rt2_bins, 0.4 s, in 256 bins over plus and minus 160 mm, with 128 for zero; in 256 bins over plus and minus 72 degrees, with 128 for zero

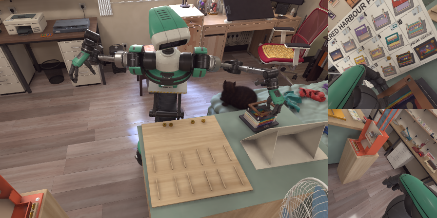R 327 -449 309, 0 0 -100, 76 -65 0, 96, tips 15 -12 123, 21 106 124, 4 106 125, -13 107 122, -28 104 102. L 327 621 122, 1 0 -100, -91 -42 -1, 10, tips 14 -34 124, 23 -59 125, 7 -59 126, -10 -43 56, -22 -42 51. Base. Camera 1264 68 925, -75 -6 -66, -8 100 0

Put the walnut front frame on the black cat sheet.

0 128 128 128 128 128 128 0 128 128 128 128 128 128 128 128 128 128 128 128 128 128 128 129 126 122 128 129 130 255 128 128 128 128 128 128 128 128 128 128 128 128 128 128 128 128 128 128
